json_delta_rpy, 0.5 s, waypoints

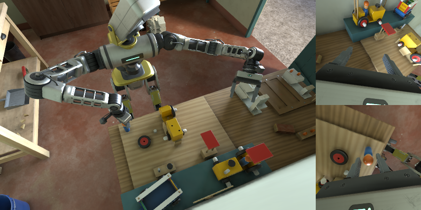R 353 -149 102, 0 0 -100, -85 -52 0, 45. L 493 436 218, 62 -48 -62, -61 -79 0, 90. Base. Camera 809 -86 918, -52 15 -84, 34 94 -5

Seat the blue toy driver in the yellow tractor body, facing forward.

{"right": {"position": {"x": -0.3, "y": -0.3, "z": -1.3}, "grip": 0.15}, "left": {"position": {"x": 0.0, "y": -0.1, "z": -0.2}}}
